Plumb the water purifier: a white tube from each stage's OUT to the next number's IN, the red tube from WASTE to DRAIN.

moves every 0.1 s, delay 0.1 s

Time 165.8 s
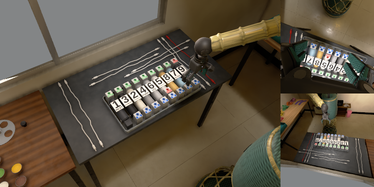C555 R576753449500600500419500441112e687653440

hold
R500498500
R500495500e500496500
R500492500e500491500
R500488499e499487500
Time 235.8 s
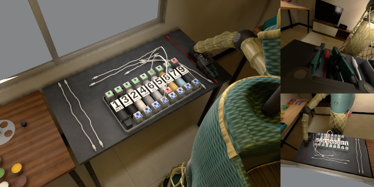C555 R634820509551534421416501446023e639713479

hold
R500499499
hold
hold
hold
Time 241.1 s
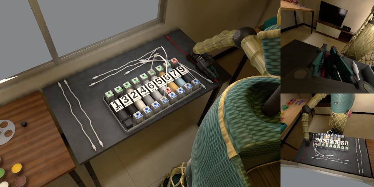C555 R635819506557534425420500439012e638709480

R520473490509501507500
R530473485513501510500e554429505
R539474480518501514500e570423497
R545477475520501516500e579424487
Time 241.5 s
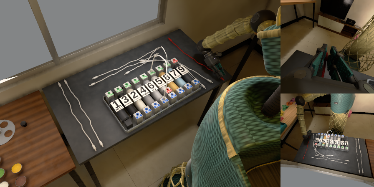C555 R645808501552552432420500440012e652686482

R547479473521501517500e586430476
R548481473522501517500e589438466
R547482474522501517500
R544483475520501516500
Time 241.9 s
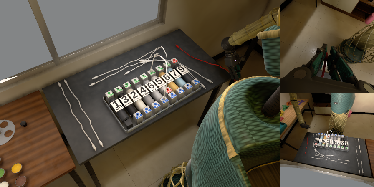C555 R665800489535582454420500440012e688655473

R541484477518501514500e576467449
R536487479517500512500
R530489481515500511500
R527490482513500510500
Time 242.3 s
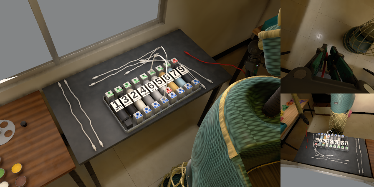C555 R681794479515597479419500441012e721639450

R523490481513501510500e552494446
R512490478514501510500e546497447
R494492476513500509500e534499459
R471494477510500507500e516503482
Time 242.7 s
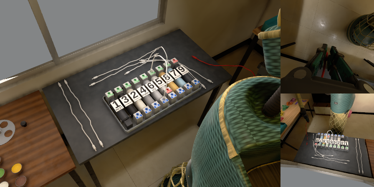C555 R688790470499600500419499442012e743636427

R453497478506501504500e505510501
R444498479504501503500e501518511
R441498479504500504500e499523515
R442498478504500504500e494525521
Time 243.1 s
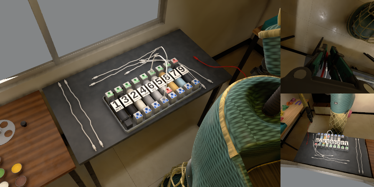C555 R668788461493599510418500442012e747640425

R443499479504500504500
R442499483504501504500
R441500486504501504500
R439499490504500504500
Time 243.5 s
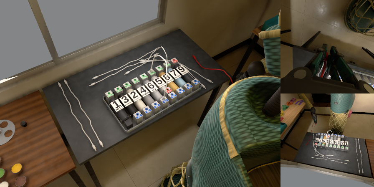C555 R643788453489598516418500443012e740650437

R438499494504500504500
R438500499505501504500
R438501503505501504500
R438500504505501504500
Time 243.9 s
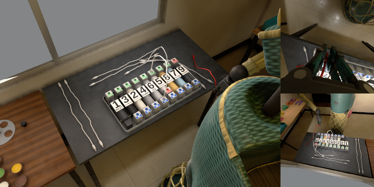C555 R617787451485596523417500444012e721657457

R438500504505500504500
R438500505504500504500
R438500508503501503500
R439500510
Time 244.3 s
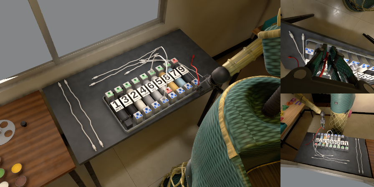C555 R591787454481594529417500445012e696664471

R440501512
R440501515500500500500
R444502516499501500500
R453504514
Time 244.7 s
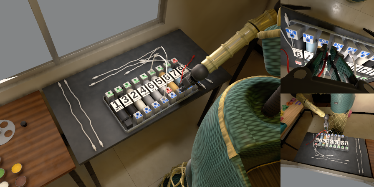C555 R565788460481594529416500446012e670665479

R464507510499500500500e469508504
R477510507e480510503
R488510504e489509502
R496507502e496506501
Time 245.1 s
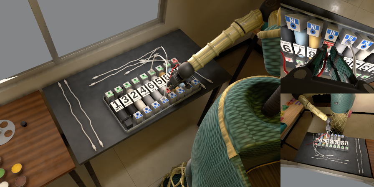C555 R551791464481594528416499446012e655668481

R500505500e498505500
Re500503500
hold
hold
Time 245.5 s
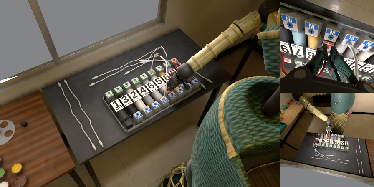C555 R551793465481594528416499446012e654670482

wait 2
R500501499
R500503499500500499500
R500505499
R500505499
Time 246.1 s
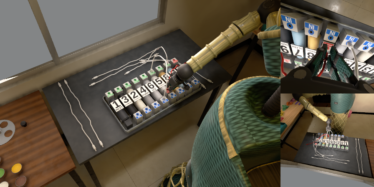C555 R551794464482594528416500446012e653670482

R500505500501500500500
R500505500
R500506500
R500506500
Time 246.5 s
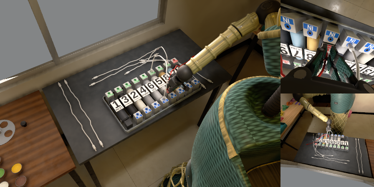C555 R551796464482594529416500446012e652672482

R500505500
R500505500
R500505500
R501506500499500499500
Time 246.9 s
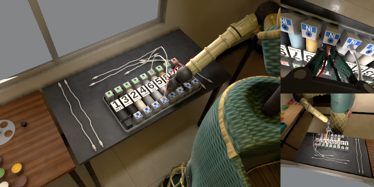C555 R551798464482594529416500446012e652674482

R501508500
R501510499
R501509499498500499500
R501510499
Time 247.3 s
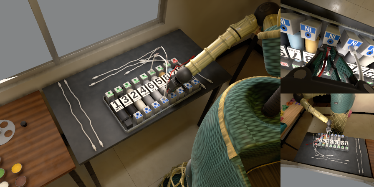C555 R551800464481594529416500446012e652675482

R501511499497500498500
R501512499
R501513499497500497500
R501514499
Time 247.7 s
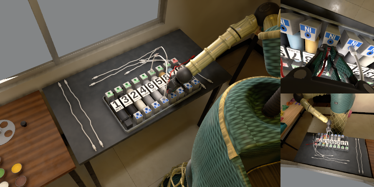C555 R551800464481594529416500446012e652675482

R501514499
R501513499
R501514499
R501516499
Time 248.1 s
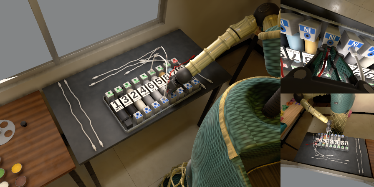C555 R551801464482594529416500446012e651676482

R501517499
R499501501500500500500
hold
hold
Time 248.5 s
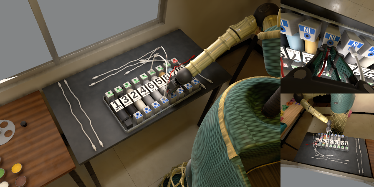C555 R551801464481594530416500446012e651676482

hold
hold
hold
R499499501
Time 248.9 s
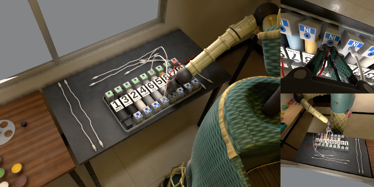C555 R551801464481594529416500446012e651676482

R499498501
hold
hold
R500500500
hold
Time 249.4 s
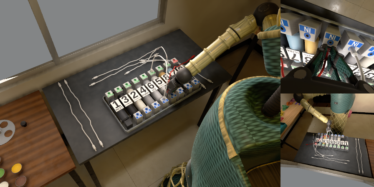C555 R551801464482594529416500446012e651675482

R500500500500500500500
hold
R500500500500500500515
hold
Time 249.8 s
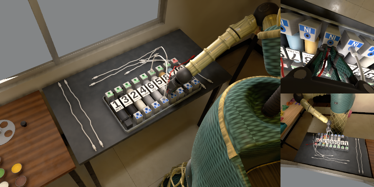C555 R551801464481594529416500446012e651675482

hold
hold
R499498499
R500495499
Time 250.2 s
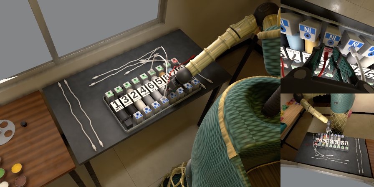C555 R551801465482594529416500446027e651675482

R502489497
R505483492
R509478490499499499503
R514475494498496498500
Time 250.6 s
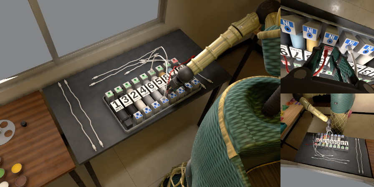C555 R552795462481594529416500446027e653672482

R519476504495491496500
R522480518491486492500e519461491
R522485530489482490500e505452488
R519492535490481489500e488451488
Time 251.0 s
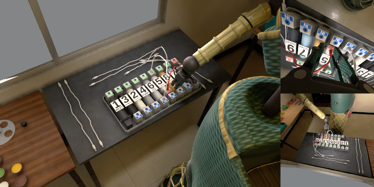C555 R561786466486598517426501433030e660658479

R516496538491482489500e488470492
R515499539491482488503e501500500
R518501543492480486500e507521506
R522504547492478484503e498523507
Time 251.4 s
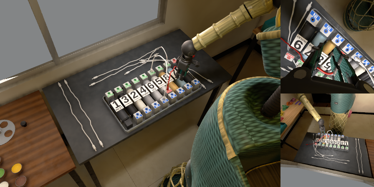C555 R569784482500600501447501415033e658646476

R522506551493476481500e482518506
R519505553495474479503e469515505
R519506553497473478500e461512503
R520507554499472478504e457512502
